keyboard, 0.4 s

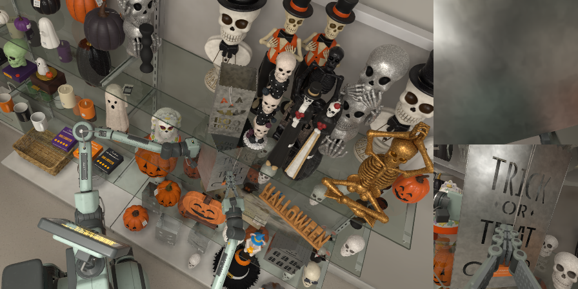R 252 1205 739, -10 -10 99, 100 0 10, 0. L 211 1215 900, 94 11 32, -10 99 -4, 44. Camera 2412, 13 80 59, 99 -16 0

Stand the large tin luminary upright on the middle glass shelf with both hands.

R> d5 f9 w14 L> d4 f9 w13 x1
